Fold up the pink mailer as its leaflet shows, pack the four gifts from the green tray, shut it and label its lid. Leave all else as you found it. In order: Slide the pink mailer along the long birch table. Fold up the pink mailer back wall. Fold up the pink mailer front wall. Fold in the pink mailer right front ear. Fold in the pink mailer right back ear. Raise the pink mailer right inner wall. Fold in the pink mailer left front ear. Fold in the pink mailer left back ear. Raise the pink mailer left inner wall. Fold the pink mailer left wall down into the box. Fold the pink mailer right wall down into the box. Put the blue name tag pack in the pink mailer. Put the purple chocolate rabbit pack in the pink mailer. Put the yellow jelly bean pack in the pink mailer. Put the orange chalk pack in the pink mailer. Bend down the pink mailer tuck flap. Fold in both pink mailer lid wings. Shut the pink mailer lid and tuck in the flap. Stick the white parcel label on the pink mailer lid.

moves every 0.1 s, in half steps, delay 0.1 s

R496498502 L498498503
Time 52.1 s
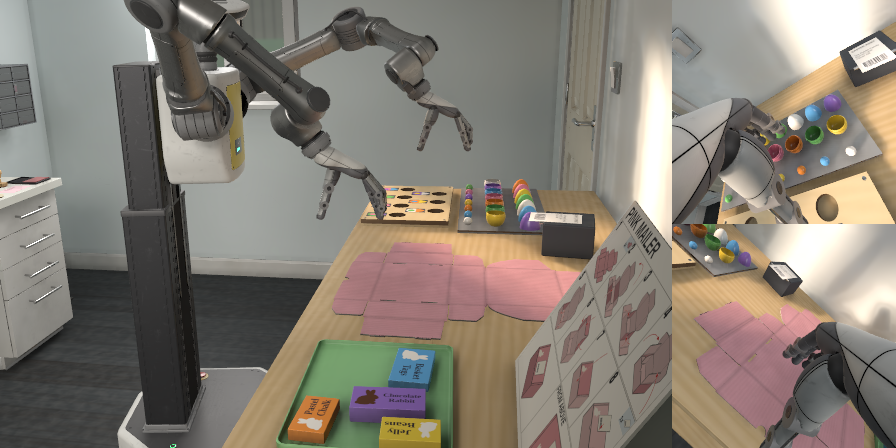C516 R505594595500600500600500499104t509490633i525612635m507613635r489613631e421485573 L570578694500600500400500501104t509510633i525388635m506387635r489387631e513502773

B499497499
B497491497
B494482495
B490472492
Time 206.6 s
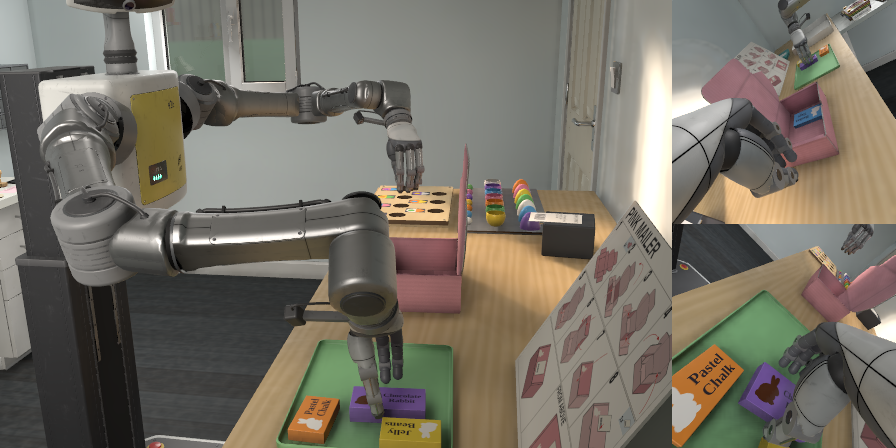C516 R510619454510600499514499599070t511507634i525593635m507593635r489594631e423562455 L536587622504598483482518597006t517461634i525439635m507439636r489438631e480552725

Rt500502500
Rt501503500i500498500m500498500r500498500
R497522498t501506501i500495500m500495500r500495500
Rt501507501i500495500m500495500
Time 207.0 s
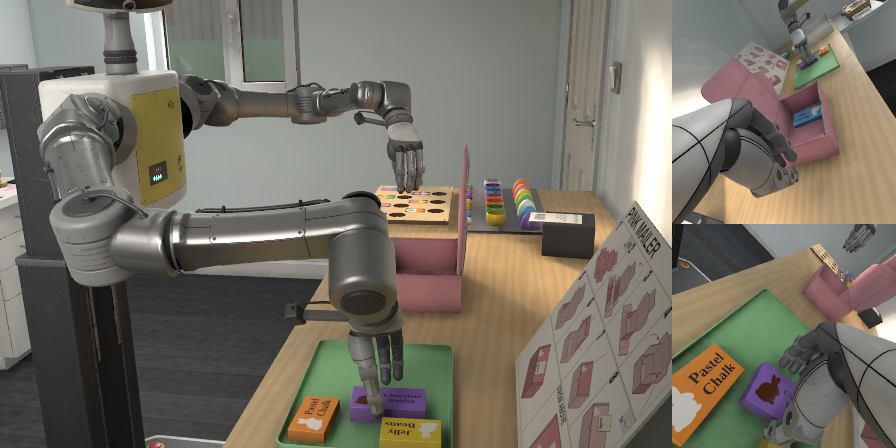C516 R510619454510599498514500599069t512507633i525592635m507592635r489593631e423562455 L536587622503598483482518597006t517461634i525439635m507439636r489438631e481552725

R496524500i500495500m500495500r500495500
Ri500495500m500495500r500495500
Ri500495500m500495500r500495500
Ri500495500m500495500r500495500
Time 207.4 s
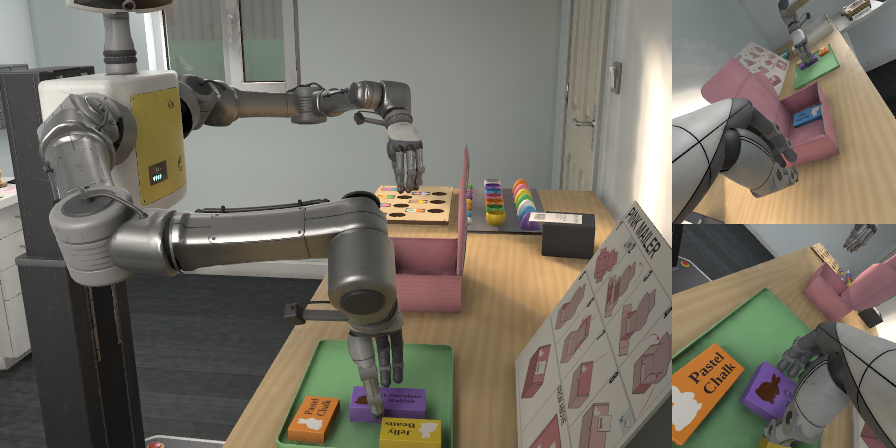C516 R510619454510599498514501599061t512508634i525585635m507585635r489586631e423562455 L536587622504598483482518597006t517461634i525439635m507439636r489438631e481552724

Ri500495500m500495500r500495500
Ri500495500m500495500r500495500
Rt500502500i500495500m500495500r500495500
R497520498i500495500m500495500r500495500
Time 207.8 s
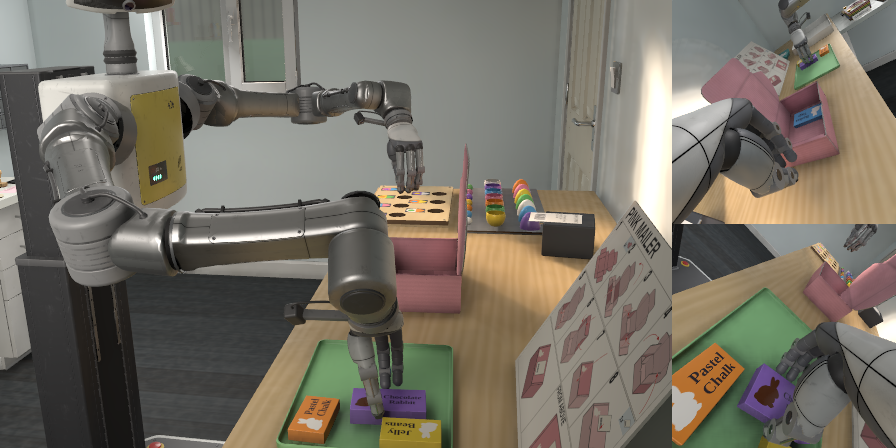C516 R510619454510599498514501599055t512508634i525579635m507579635r489580631e423562455 L536587622504598483482518597006t517461634i525439635m507439636r489438631e481552724

R497502498i500495500m500495500r500495500
R496478500i500495500m500495500r500495500
R497444501i500495500m500500499r500495500
R497414510t501507500i500498499m500499499r500495500e504462493 L495496501500502500500
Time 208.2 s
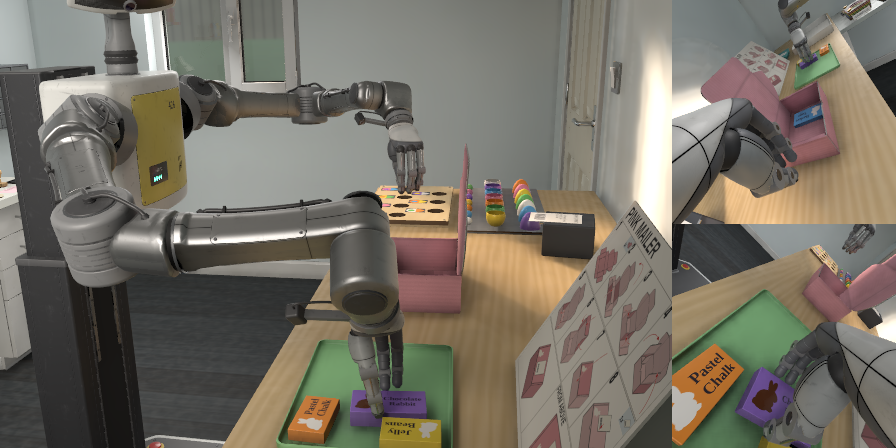C516 R510618454509600500514499599049t512509633i525574635m507574636r489574631e423562455 L537588621503598483482517597006t517461634i525439635m507439636r489438631e480552725

R505404540t501512500i499497499m500498499r499495500e506460494
R514416572t501504500i500499500m500500501r499499500e508470498
R528448613500500500500t500503501i500498501m500497501r500497500e511490504
R534478642499502502500t501504501i500497501m500496501r500495500e524508511
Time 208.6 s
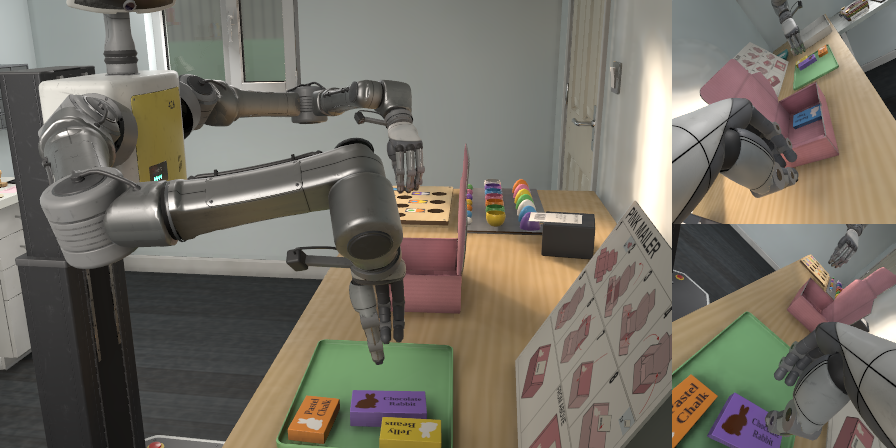C516 R512600464509600501514498599038t513517634i525570635m507573635r488569631e423554453 L536587621503598483483517597006t517461634i525439635m507439636r489438631e480552725

R537496657t501507500i500496500m500495500e536518518
R538498660498500499500t501508500i500494500m500494500r500495500e546520524
R535498656t501508500i500494500m500494500r500495500e555518529
R534498655501502498500t501506500i500495500m500494500r500495500
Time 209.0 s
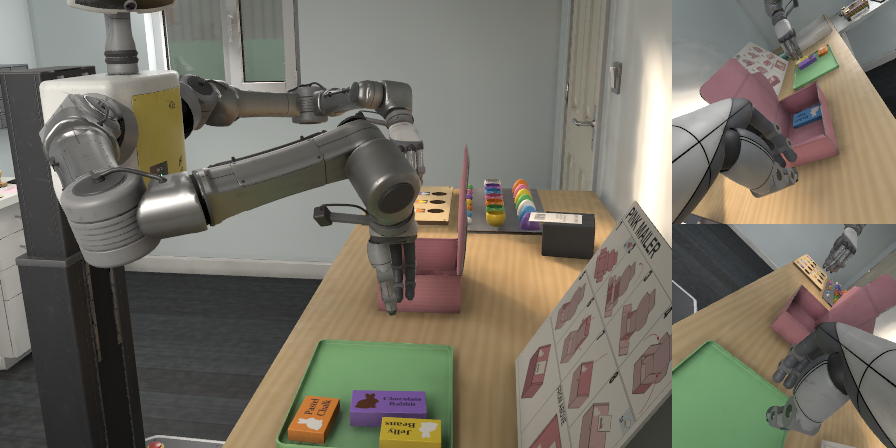C516 R520599495508600499515500599024t514525634i525565636m507566636r488562631e431557457 L536587621503598483483517597006t517461634i525439635m507439636r489438631e481552725

R531502651t501506500i500494500m500494500r500495500
R530504646t501506500i500494500m500494500r500496500
R525506641t501506500i500494500m500494500r500497500
R525506638504500498500t501506500m500495499
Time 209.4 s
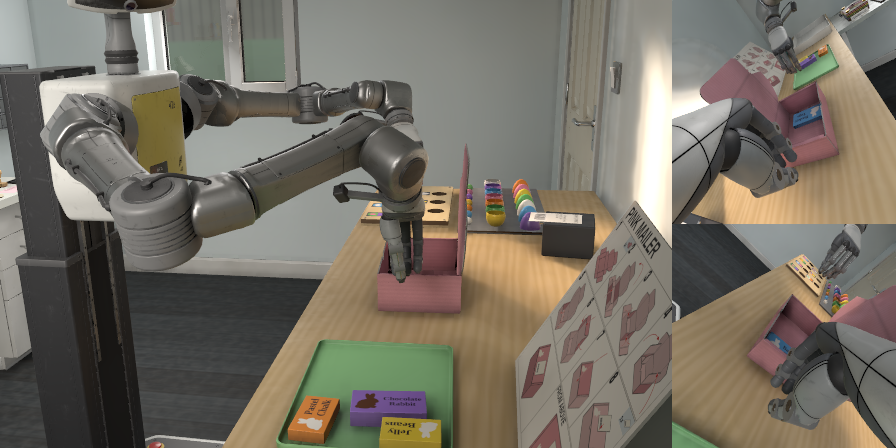C516 R525599521508600499516500599011t515532634i525558636m507559636r488557632e441560463 L536587621503598483483517597006t517461634i525439635m507439636r489438631e480552725

R522506630t501506500
R521506620504502498500t501506500m500499500
R515504594t501506500
R509502565t501505500e533506535 L498498499
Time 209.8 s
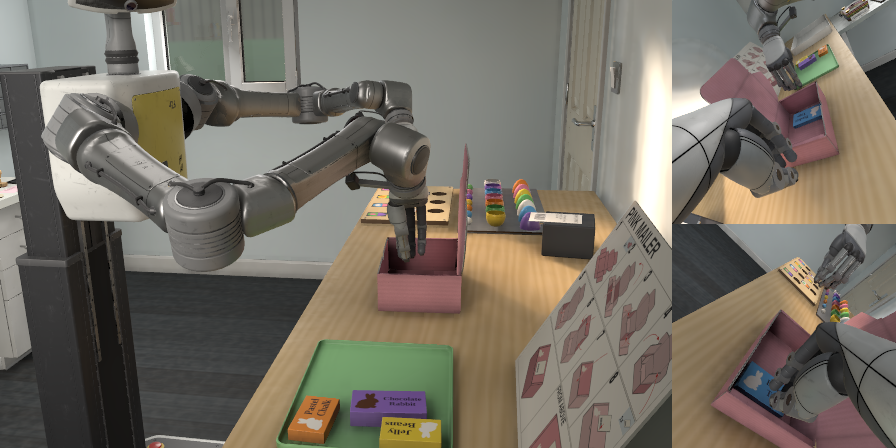C516 R531601551508600501516498599000t517540634i525555636m507555635r488555632e455565477 L536587621503598483483517597006t517461634i525439635m507439636r489438631e480552725

R504502532t501505500e517502519
Rt500504499i499498499m500499499e508500509
R498500499t501507498i499495498m500498499
Rt500505498i499496498
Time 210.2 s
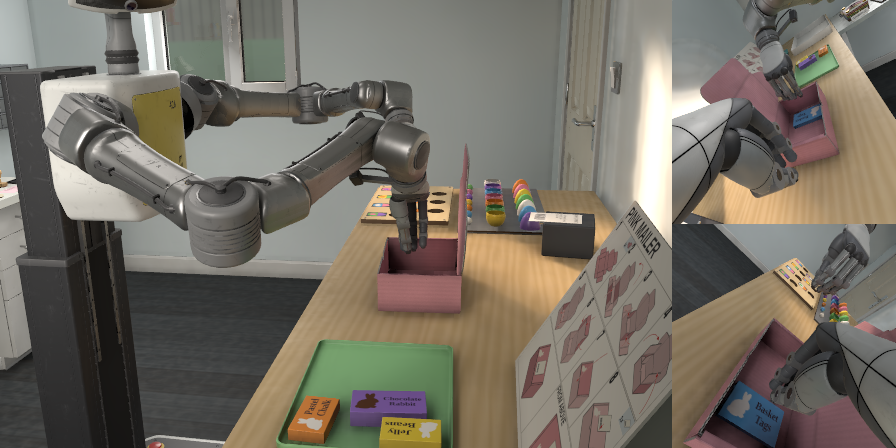C516 R532601557509600501517498599000t517544635i525555636m507555635r488555632e457565479 L536587621503598483483518597006t517461634i525439635m507439636r489438631e480552725

Rt500503499i500497499
Rt500503499
R498498496
hold
hold
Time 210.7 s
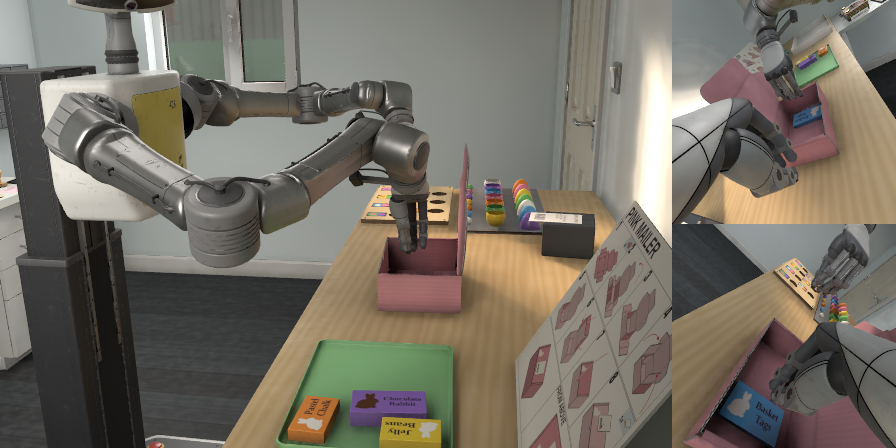C516 R532601557509600501517497599000t517544634i525555636m507554635r488555632e457565479 L536587621503598483483518597006t517461634i525439635m507439636r489438631e480552725

hold
R493484489t500503499i499498499m500500499r500501500
R486472471t499493500i501508501m500510501r500510502
R480474434500498500500t496476501i502526503m501523503r500524502
R477486395499496502500t494466500i501535501m500533501r500534500
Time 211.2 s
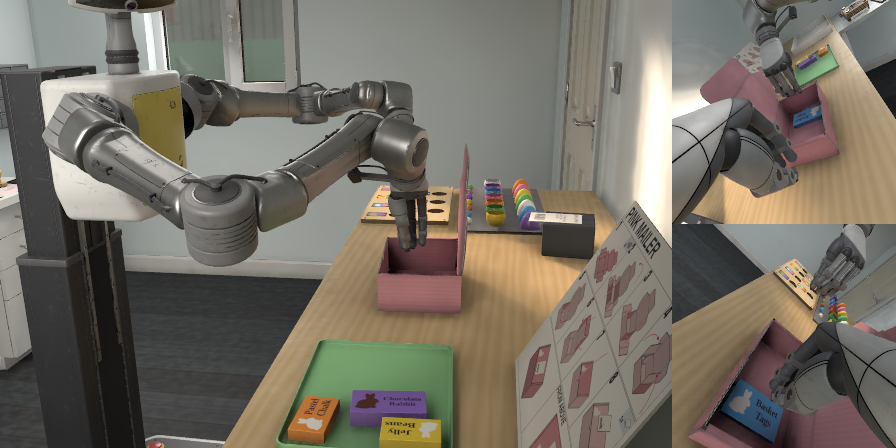C516 R530598553509600501516497599003t517541634i526559636m507560635r488562633e454563475 L536587621503598483483518597006t517461634i525439635m507439636r489438631e480552725

R474494363497496501500t495471499i500528498m500530499r500524499
R472498348i498517497
R468500342497498501500r500508499
R467502341497496501500
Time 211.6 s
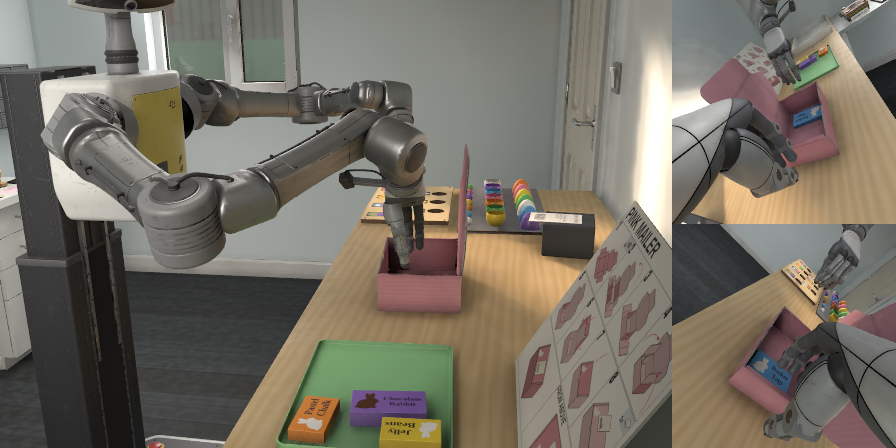C516 R526597525510600500514499599070t512508634i526594635m507594636r488591632e440560463 L536587621503598483483518597006t517461634i525439635m507439636r489438631e480552725

R465504344499496502500r500504499e441480462
R460506344e445478467
R458506343499496502500e455480474
R456506343502496501500e463486481
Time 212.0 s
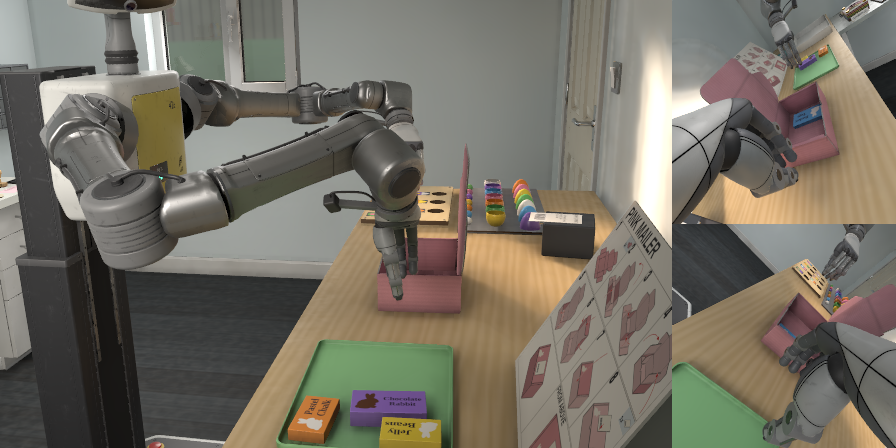C516 R520598497509600500512499599073t511506634i525596635m507595635r488596631e430557457 L536587621503598483483518597006t517461634i525439635m507439636r489438631e480552725

R456508346502496501500e475490488
R457512349e488490493
R464530369499498502500
R469548397499498502500
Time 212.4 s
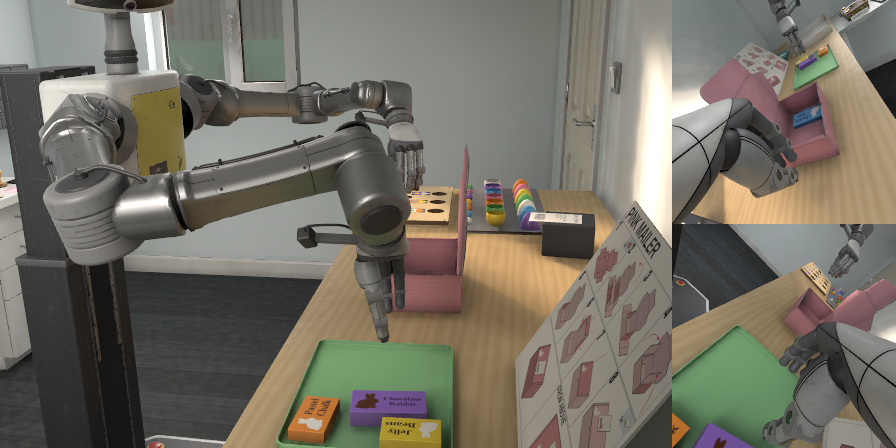C516 R511600466509600502510497599073t511506634i525596635m507595635r488596631e423554453 L536587621503598483483517597006t517461634i525439635m507439636r489438631e480552725

R481558441
R491552476
R498532496
R497510501498500499500
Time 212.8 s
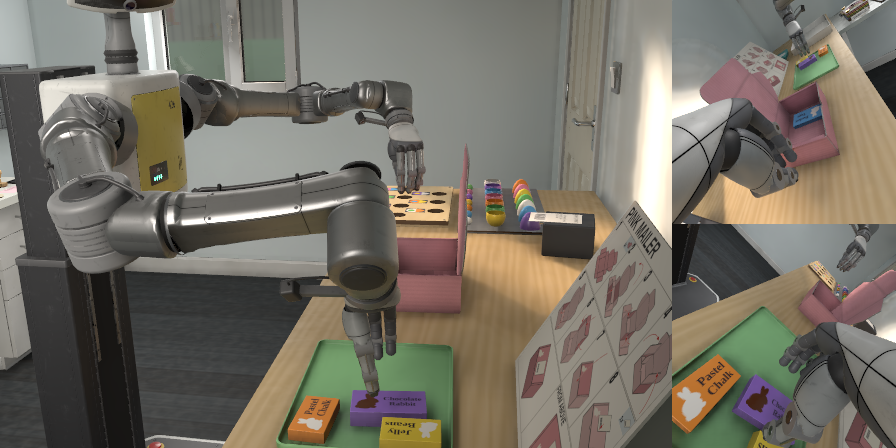C516 R508611451509600503509497600073t511506634i525596635m507595635r488596631e424558454 L536587621503598483483517597006t517461634i525439635m507439636r489438631e481552725

hold
R498498503
hold
hold
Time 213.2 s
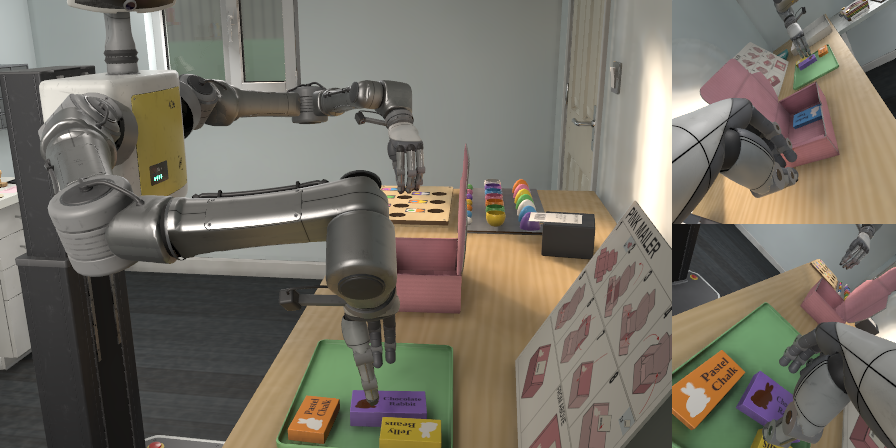C516 R508612451509600502509497600073t511506634i525596635m507595635r488596631e424558454 L536587621503598483483517597006t517461634i525439635m507439636r489438631e481552725

R500498504
hold
hold
R498496503
hold
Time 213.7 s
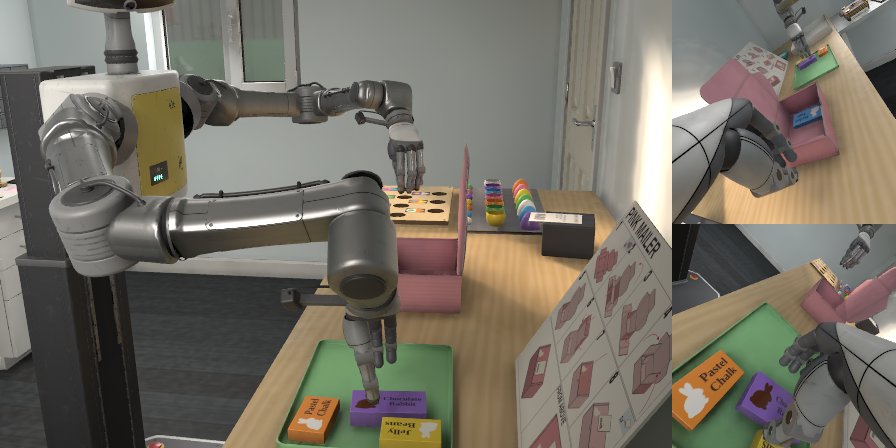C516 R508612451509600502509497600073t511506634i525596635m507595635r488596631e424558454 L536587621503598483483517597006t517461634i525439635m507439636r489438631e481552725

hold
R497512501
R497524501
R498536503
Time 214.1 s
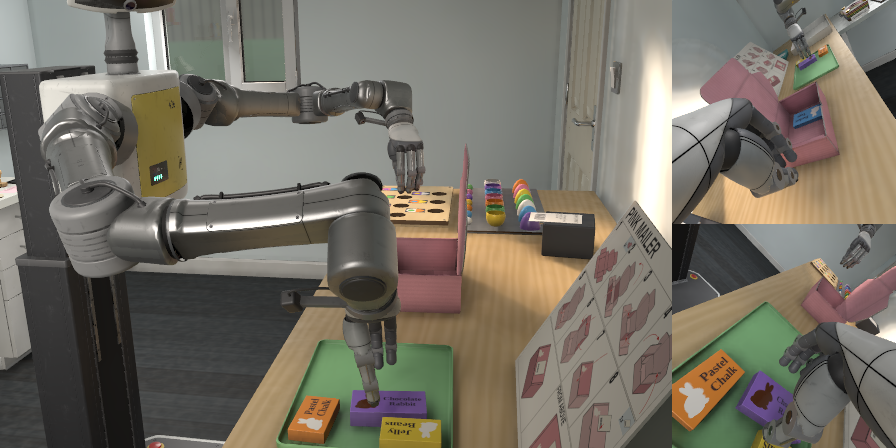C516 R508614451509600502509497600073t511506634i525596635m507595635r488596631e424559454 L536587621503598483483517597006t517461634i525439635m507439636r489438631e481552725

R498540503
R497536501
R497526501
hold
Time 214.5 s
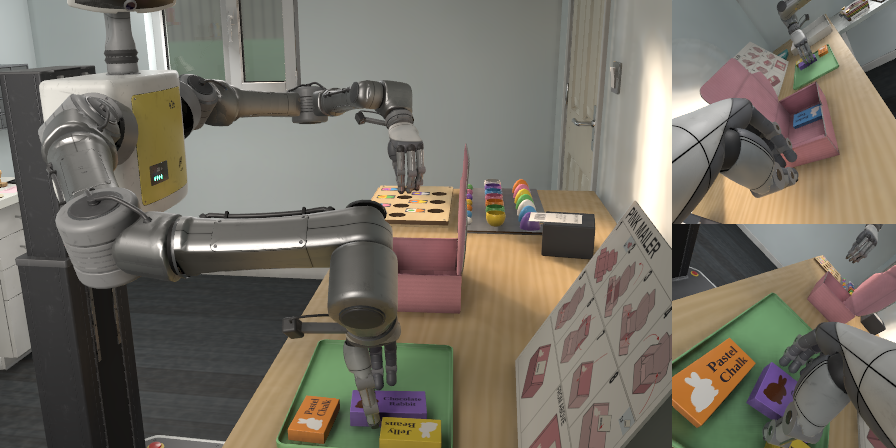C516 R508621451509600502509497600073t511506634i525596635m507595635r488596631e425563456 L536587621503598483483517597006t517461634i525439635m507439636r489438631e481552725

R498502503
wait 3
R497498501
hold
R497496501
hold
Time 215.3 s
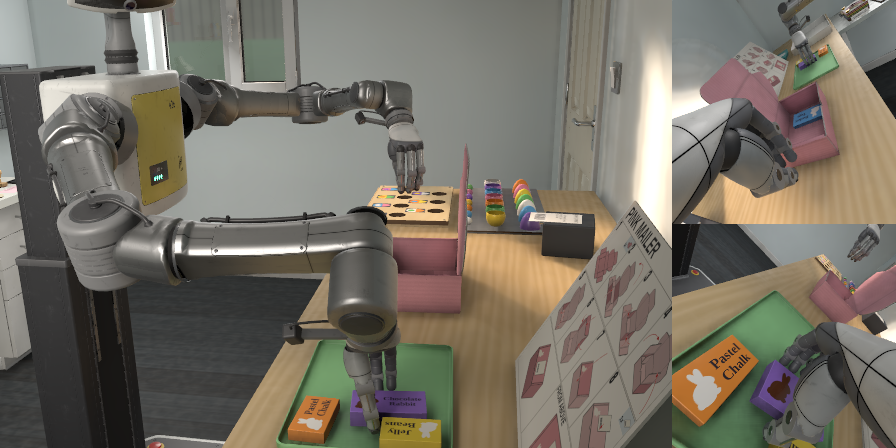C516 R508622451509600502509497600073t511506634i525596635m507595635r488596631e425563456 L536587621503598483483517597006t517461634i525439635m507439636r489438631e481552725

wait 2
Rt501504500i500496500m499496500r500497500
R497500501t501505500i500494500m499495500r500495500
Rt501505500i500494500m500495500r500495500
R498502503t501505500i500495500m500495500r500495500
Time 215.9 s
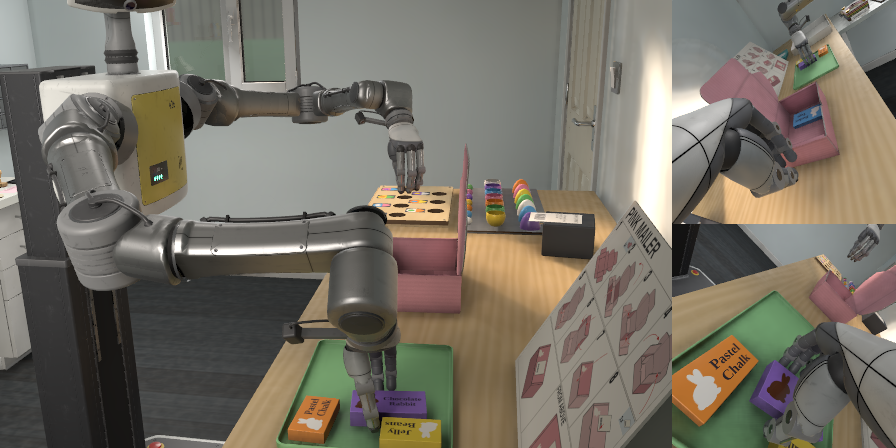C516 R508622451509600502509497600064t512510634i525591635m506591635r488592631e425563456 L536587621503598483483517597006t517461634i525439635m507439636r489438631e481552725

R498500503t501505500i500495500m500495500r500495500
Ri500495500m500495500r500495500
Rt501504500i500495500m500495500r500495500
Rt500499500i500495500m500495500r500495500
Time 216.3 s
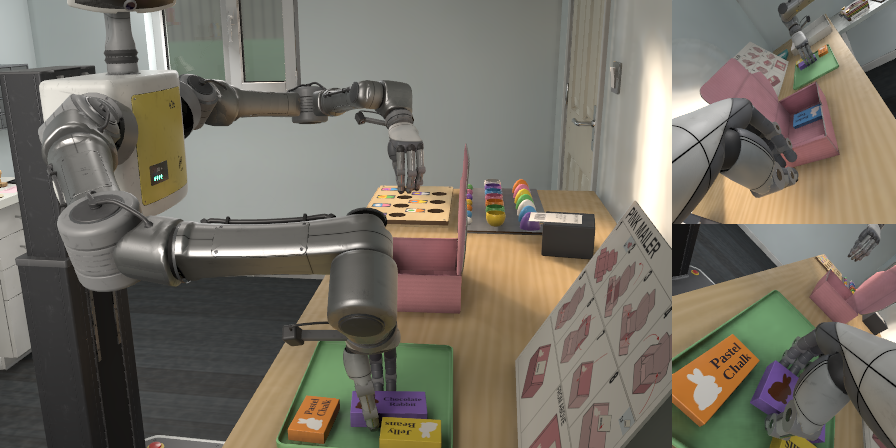C516 R508623451509600502509497600055t513515634i525586635m506586636r488587631e425563456 L536587621503598483483517597006t517461634i525439635m507439636r489438631e481552725

Rt500503500i500499500m500499500r500494500
R497492501t501509500i499498500r500496500
R497474501t501514499i499497500m500499499r500499500
R499452502t501513499m500497499e503472495
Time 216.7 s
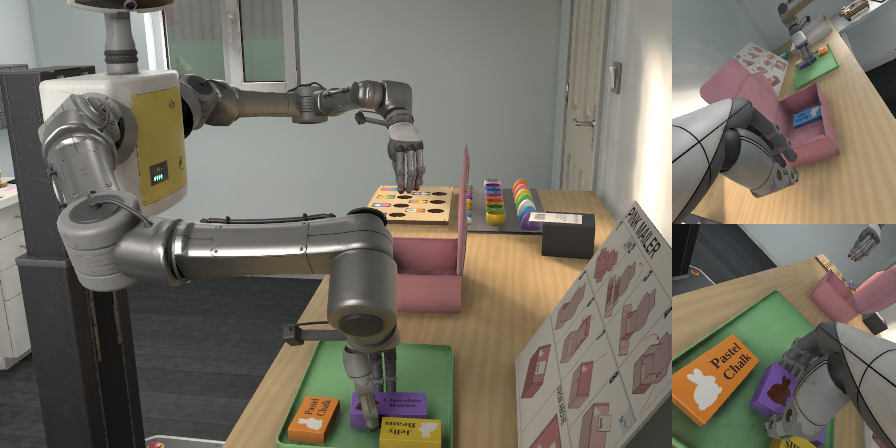C516 R508622451509600502509497600053t513514634i525583635m506584636r488583632e424563456 L536587621503598483483517597006t517461634i525439635m507439636r489438631e481552725

R500426504t501513498i500493499m500495499
R500410512t501512498
R508408542t501512499
R518420577500502500500t501513499
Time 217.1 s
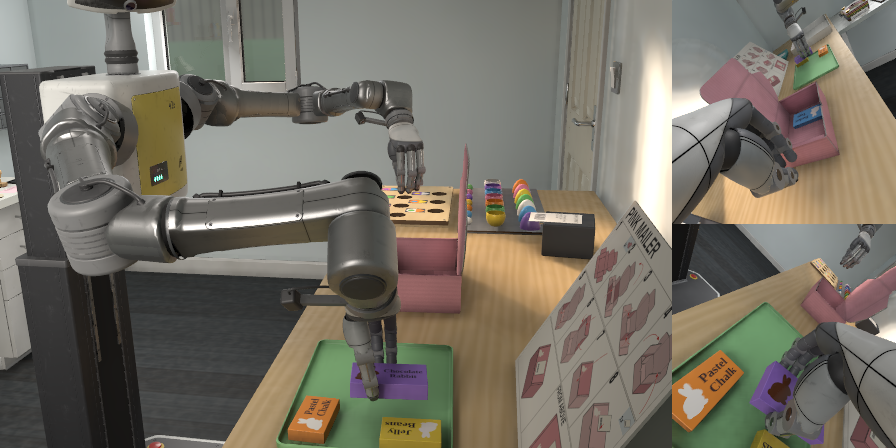C516 R508607453509600502509497600051t513516634i525583635m506584635r488584632e423555453 L536587621503598483483517597006t517461634i525439635m507439636r489438631e481552725

R529450618499502502500t501513498
R537478645497504501500t501513498e520506509
R542494660t501513498e534516517
R541496662498504499500t500513498e549516523
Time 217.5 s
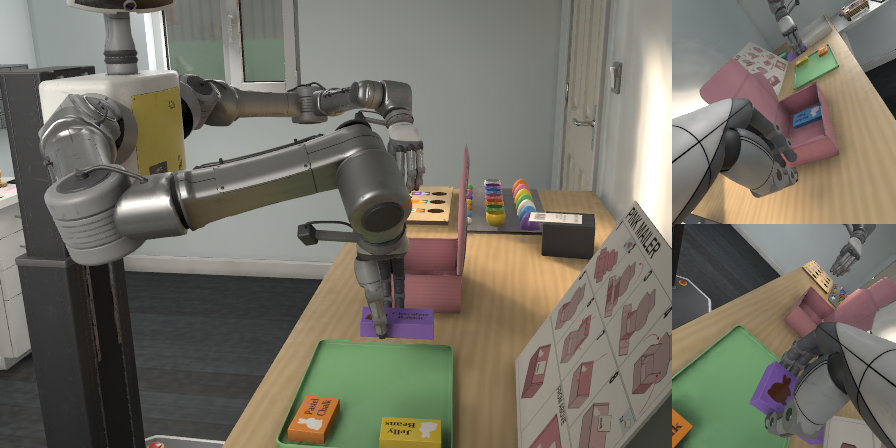C516 R514599477508600500511500599051t513516634i525583635m506584635r488584632e426555454 L536587621503598483483517597006t517461634i525439635m507439636r489438631e481552725

R540498661t500513498e557522530
R538500660501502498500t500513499e564522537
R534502655503502499500t500513499
R529502648504504498500t500513499
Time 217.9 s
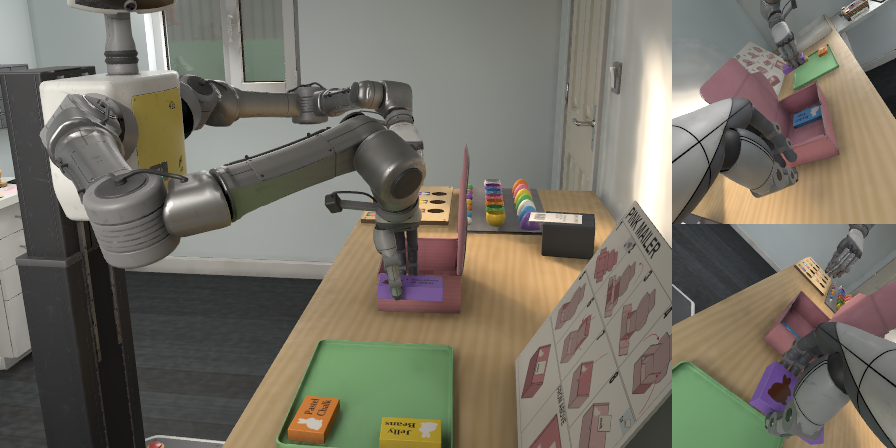C516 R522599505508600498512501599051t513516634i525583635m506584635r488584632e434557459 L536587621503598483483517597006t517461634i525439635m507439636r489438631e481552725

R523506645t500513498
R521506641504504498500t500513498
R519506635t500513498
R518506626504502498500t500513498
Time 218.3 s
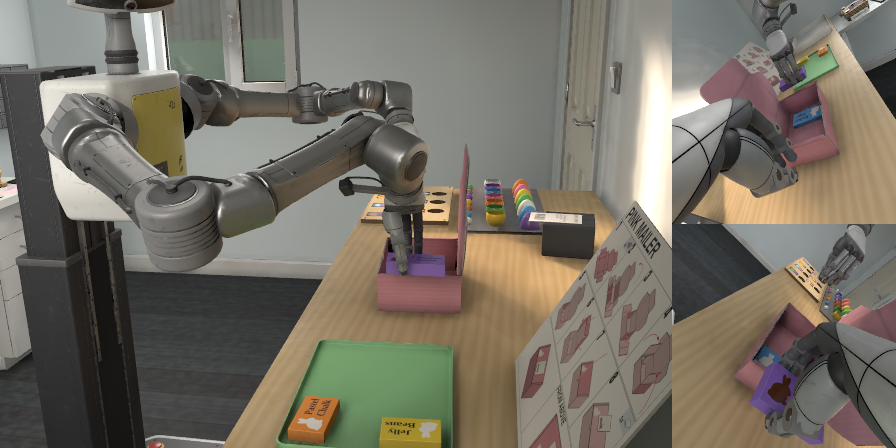C516 R527600535508600500515499599051t513516634i525583635m506584635r488584632e446562468 L536587621503598483483517597006t517461634i525439635m507439636r489438631e481552725

R514506600t500513498
R509502569t500513498
R503502534501502498500t500513498e517504519
R499498511t500513498e506498506
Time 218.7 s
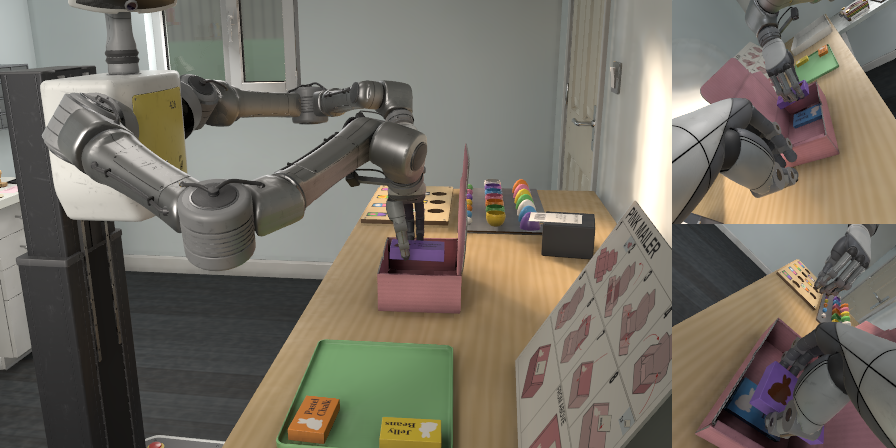C516 R530601556508600501516498599051t513516634i525583635m506584635r488584632e456566478 L536588621503598483483517597006t517461634i525439635m507439636r489438631e481552725

Rt500513499
Rt500513499
R498500499t500513499
Rt500513498
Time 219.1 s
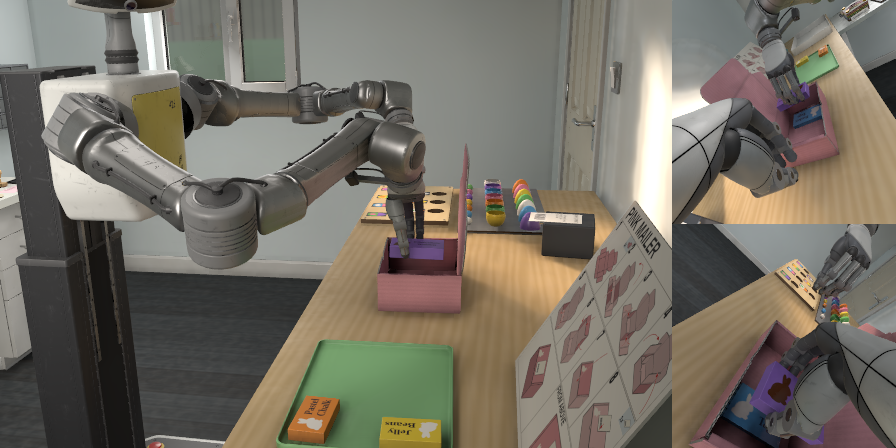C516 R530601557509600501517498599051t513516634i525583635m506584635r488584632e456565478 L536587621503598483483517597006t517461634i525439635m507439636r489438631e480552725

R498500499t500513498
R499500497t500513498
Rt500513498
Rt500513498
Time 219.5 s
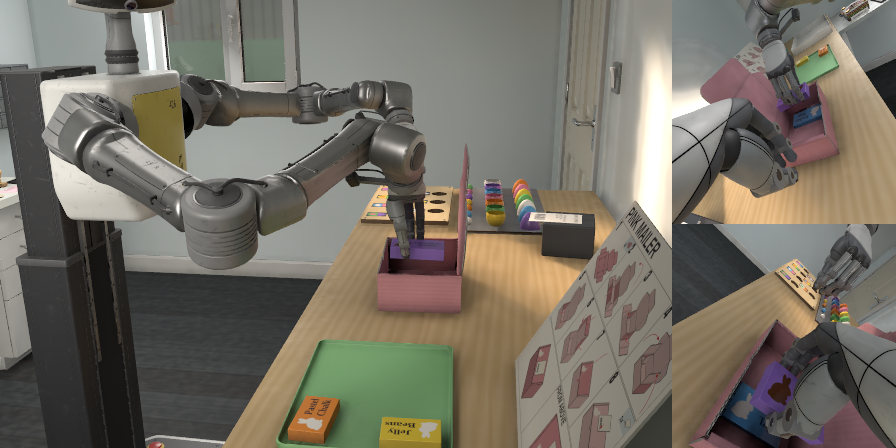C516 R530601557509600501517497599051t513516634i525583635m506584635r488584632e456565478 L536587621503598483483518597006t517461634i525439635m507439636r489438631e480552725

Rt500513498
Rt500513498
R497508498t500513498
R498526496500498500500t500513499
R498548496t500512499
R497564498t500513499
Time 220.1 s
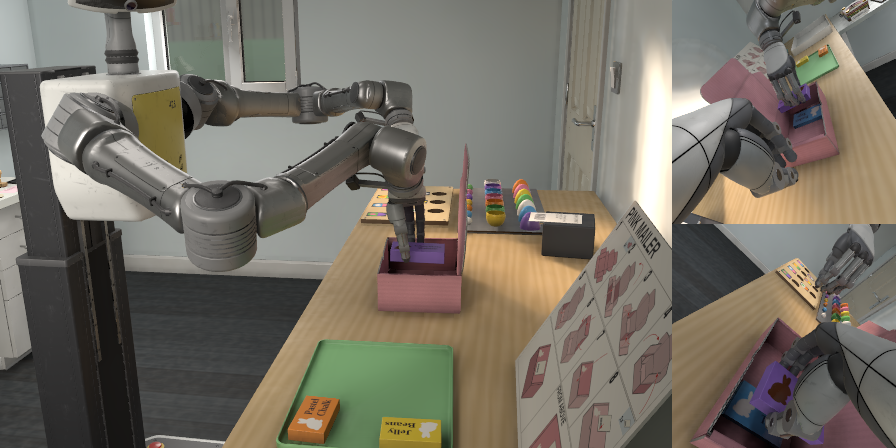C516 R530605557509600501516497599051t513516634i525583635m506584635r488584632e456568479 L536587621503598483483518597006t517461634i525439635m507439636r489438631e480552725

R497564498t500513498
R498550499501500498500t500513498
R497534501t500513498
R497524501t500513498
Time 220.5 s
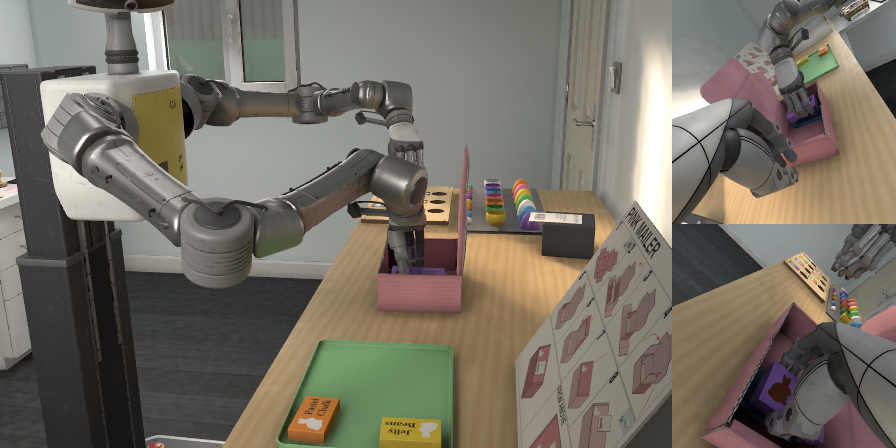C516 R530617557509600502515497599051t513516634i525583635m506584635r488584632e454574480 L536587621503598483483517597006t517461634i525439635m507439636r489438631e480552725

R497514498t500513499
Rt500513499r501497499
R497502498t499512499
R498502499t499513498r500498499
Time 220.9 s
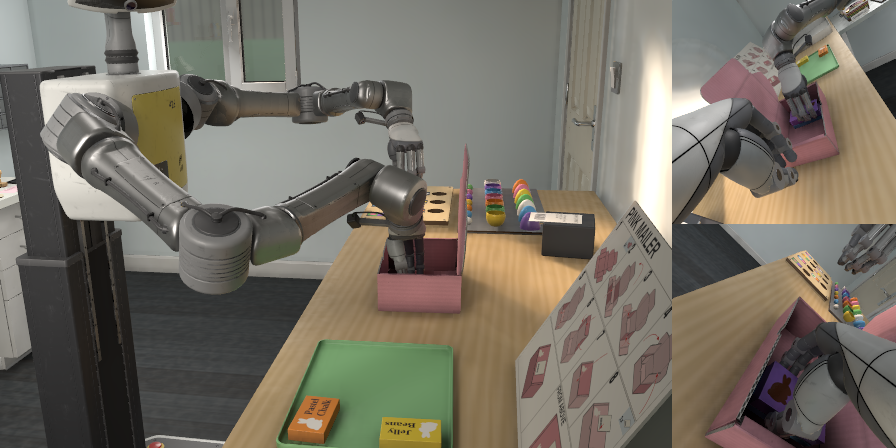C516 R530619557509600502516497599051t513516634i525583635m506584635r489584631e453575480 L536587621503598483483518597006t517461634i525439635m507439636r489438631e480552725

Rt499513498
Rt500506500i500497500m500498500r500499500
R497500498t500500501i500500501m500500501r501500500
Rt500499500i500501500m500501500
Rr500501500
R498498499t500500499i500501499m500501499r500501500
R498496499t500499500i500501500m500502500r500502500
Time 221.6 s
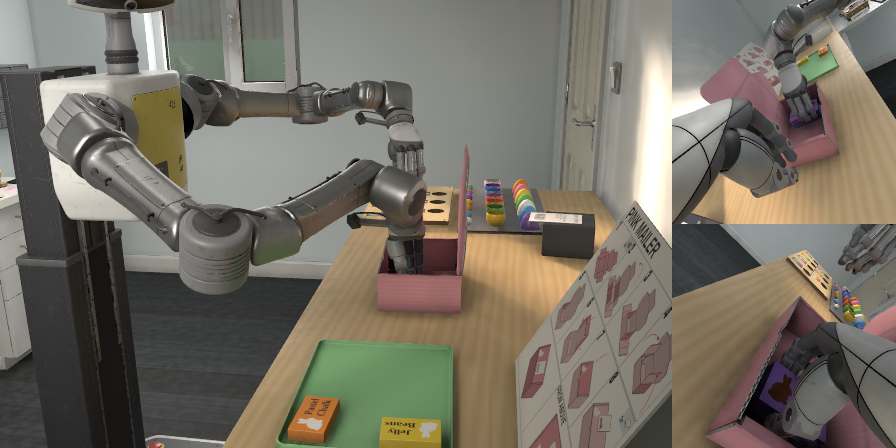C516 R530620557509600501516497599055t513514634i525585635m506585635r489585631e453575480 L536587621503598483483518597006t517461634i525439635m507439636r489438631e481552725

R498484499t499495500i500506500m500505500r500505500
R496464500t499496500i500505500m500505500r500505500
R496438500t500499500
R494414499m500501500r499502500
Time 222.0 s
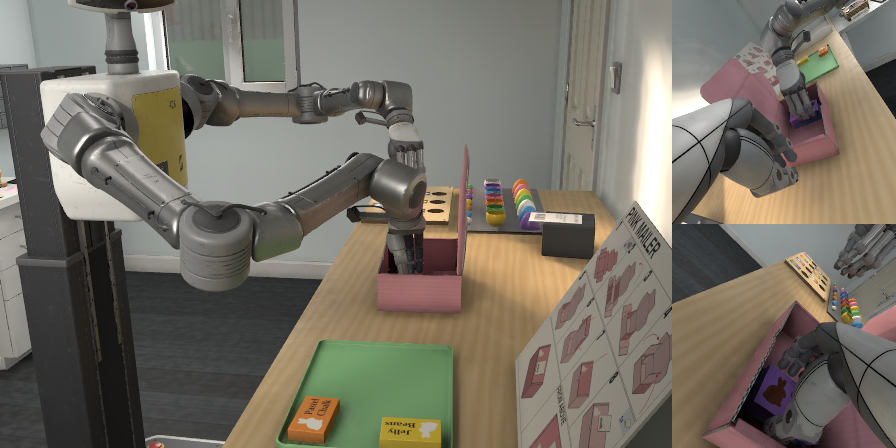C516 R530613557509600501516497599064t512510634i525590635m507590635r489590631e454572479 L536587621503598483483518597006t517461634i525439635m507439636r489438631e480552725

R490408481
R486418444499500497500
R481446400498500496500
R480476362497500494500e437468437
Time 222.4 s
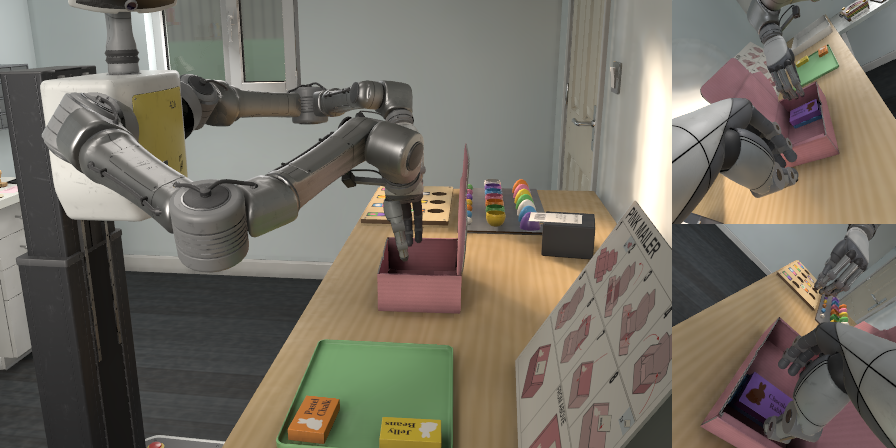C516 R528598550511599501516497599063t512511634i525590635m507590635r488591631e453565475 L536588622503598483483518597006t517461634i525439635m507439636r489438631e480552725

R477494342495500493500
R477500335495500493500
R478500338496500495500
R480502337495500497500
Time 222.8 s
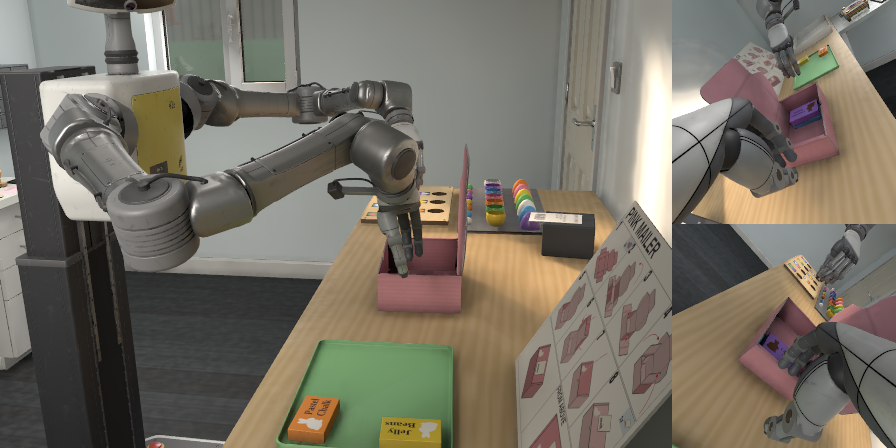C516 R525597518516599498515499599063t512511634i525590635m507590635r488591631e438560462 L536587621503598483483518597006t517461634i525439635m507439636r489438631e480552725

R480504337
R481506335495500501500
R482506338495500501500e484480488
R483506336494500503500e496478495
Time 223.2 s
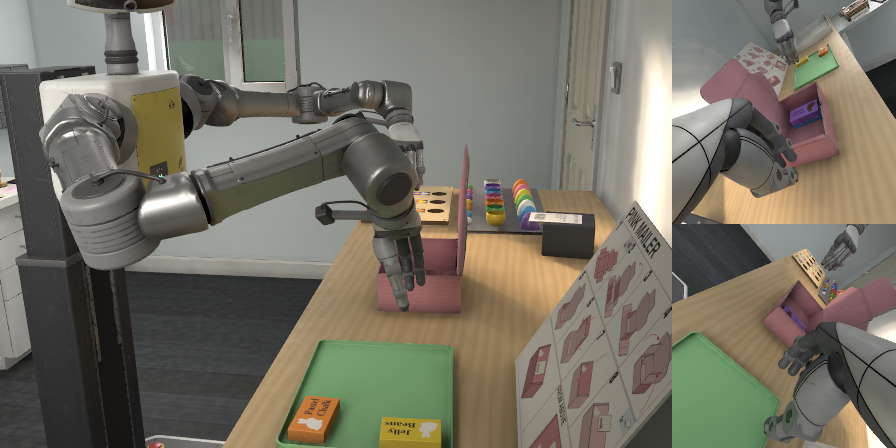C516 R521598480517598496515502599063t512511634i525590635m507590635r488591631e426555454 L536587621503598483483518597006t517461634i525439635m507439636r489438631e480552725

R482504338493502501500e510480499
R482504338493502501500
R484516350
R487538373495500501500
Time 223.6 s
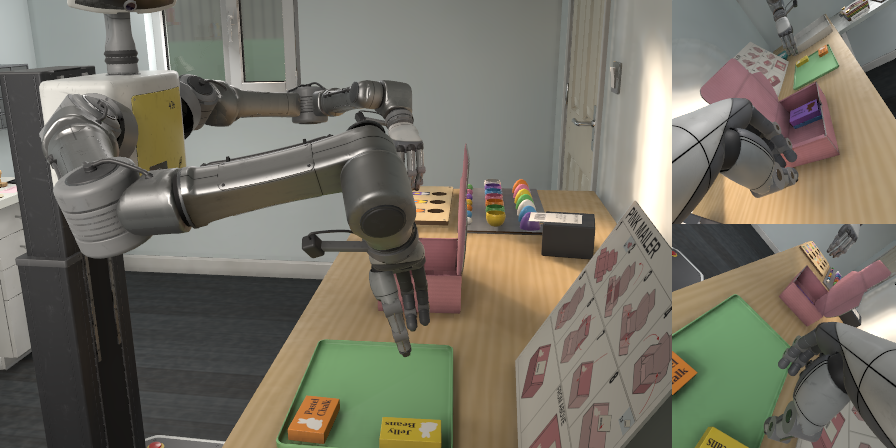C516 R518599447517598493516504599063t512511634i525590635m507590635r488591631e428552455 L536587621503598483483517597006t517461634i525439635m507439636r489438631e481552725

R489554411
R493558457
R495544488
R497522501
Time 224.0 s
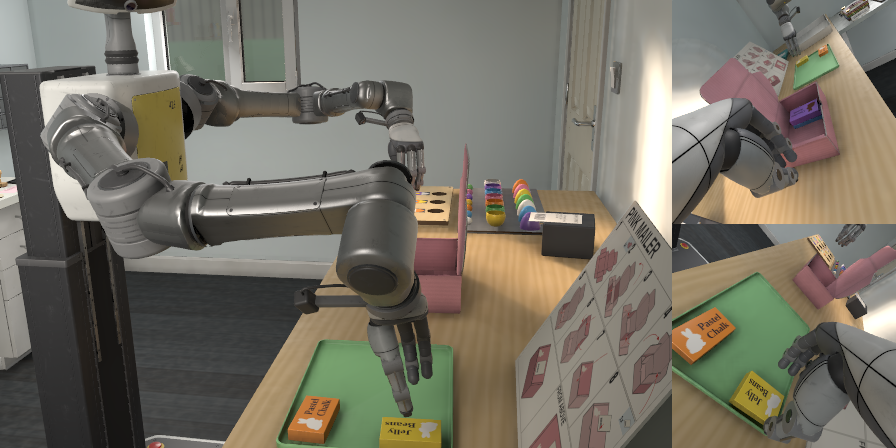C516 R517609435517598492516505599063t512511634i525590635m507590635r488591631e435554458 L536587621503598483483517597006t517461634i525439635m507439636r489438631e481552725

hold
R498498503497500501500
hold
hold
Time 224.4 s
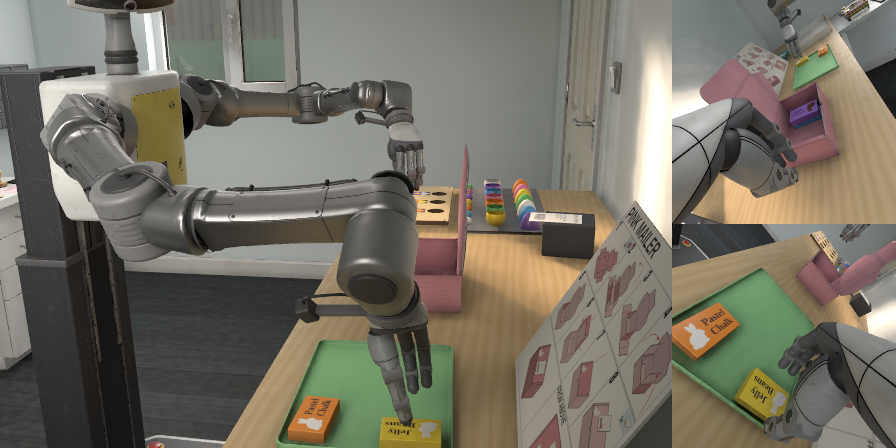C516 R517611435516598491515507599063t512511634i525590635m507590635r488591631e435555459 L536587621503598483483517597006t517461634i525439635m507439636r489438631e481552725

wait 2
R497496505
R497494505
hold
R496496502
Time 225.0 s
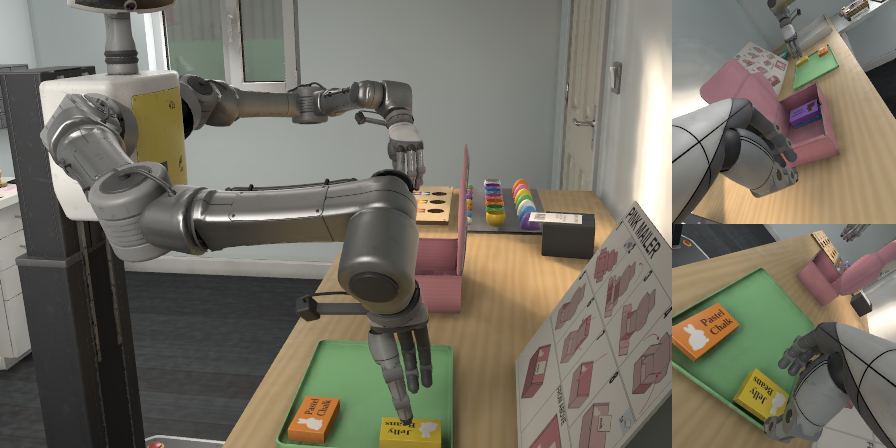C516 R517610435516598491516507599063t512511634i525590635m507590635r488591631e435555459 L536587621503598483483517597006t517461634i525439635m507439636r489438631e481552725

hold
R496500502
R498510503
R497522505
R497534505
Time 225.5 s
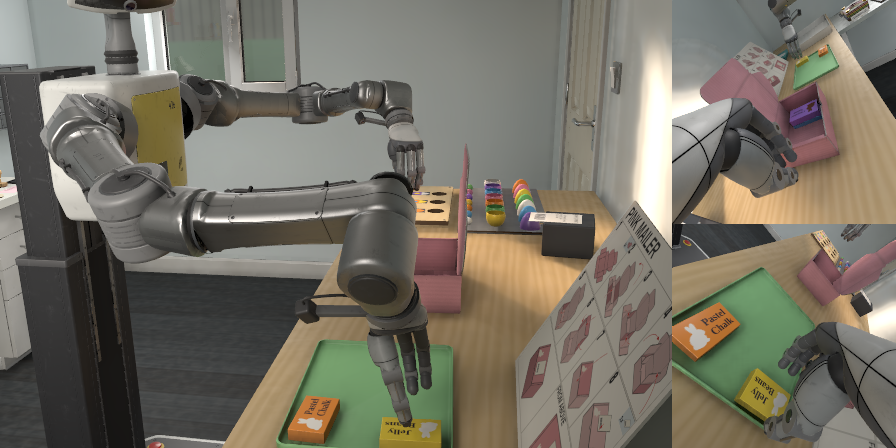C516 R517612435516598491515507599063t512511634i525590635m507590635r488591631e435555459 L536587621503598483483517597006t517461634i525439635m507439636r489438631e481552725

R498542503
R498538503
R498528503
R496514502
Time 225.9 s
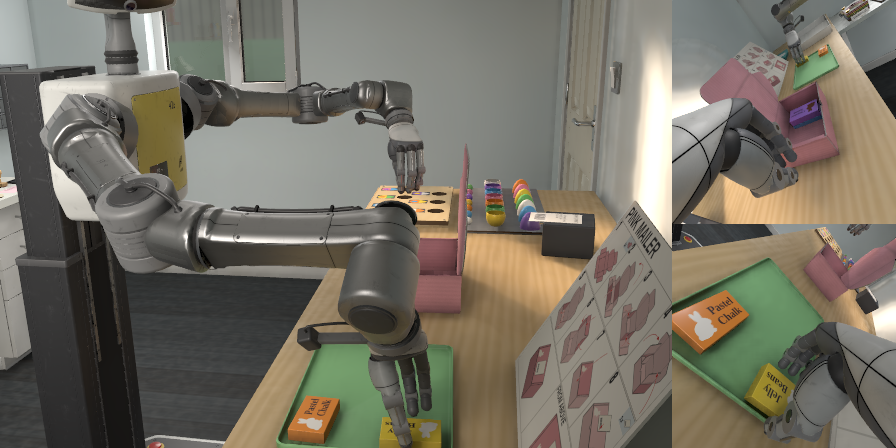C516 R517620435516598491515507599063t512511634i525590635m507590635r488591631e436559460 L536587621503598483483517597006t517461634i525439635m507439636r489438631e481552725

hold
hold
hold
Rt500502500i500498500m500499500r500499500
Rt501505500i500495500m500495500r500495500
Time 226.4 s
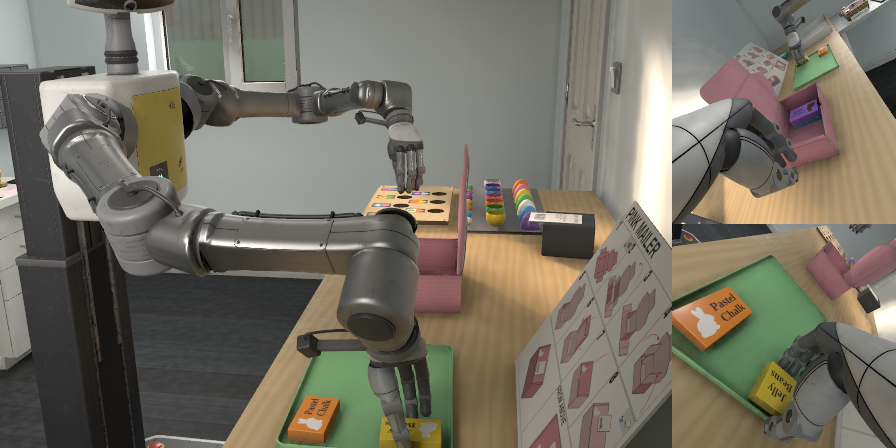C516 R517621435516598491516507599062t512512634i525590635m507590635r488591631e436560460 L536587621503598483483517597006t517461634i525439635m507439636r489438631e481552725

R499498502t501505500i500495500
Rt501505500i500495500m500495500r500495500
R498498503t501504500i500495500m500495500r500495500
Rt501504500i500495500m500495500r500495500
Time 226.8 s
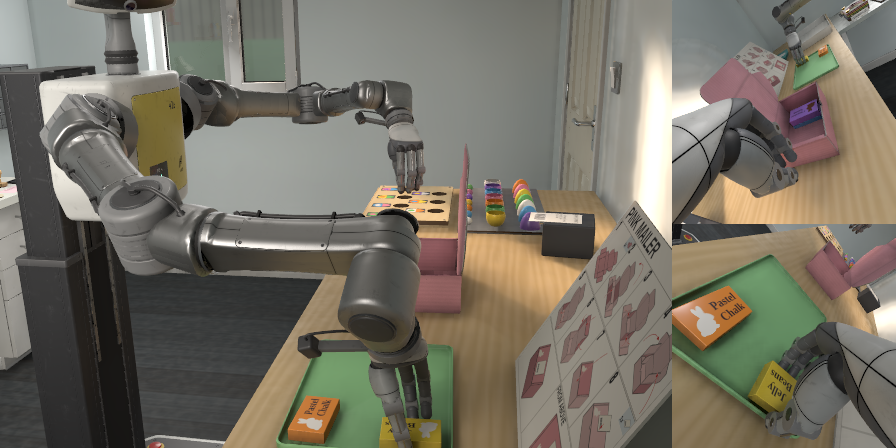C516 R517622435516598491515507599050t513518634i525583635m506584635r488584631e436560461 L536587621503598483483517597006t517461634i525439635m507439636r489438631e481552725

Rt501503500i500495500m500495500r500495500
Rt500501500i500499500m500499500r500495500
Rt500506499i499498499
Rt501512498i499496499m500499499r500499500
